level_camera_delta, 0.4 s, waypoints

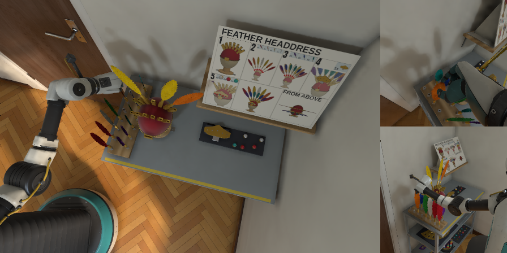R -297 895 460, -9 91 40, 96 -3 29, 10, tips 15 29 124, 16 64 125, 7 43 74, -10 40 66, -22 39 59. Base. Camera 1171, 1 96 28, 100 -1 0

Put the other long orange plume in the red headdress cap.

R500500500500500500493t500504500i500493500m500500500l500500500 B500500500
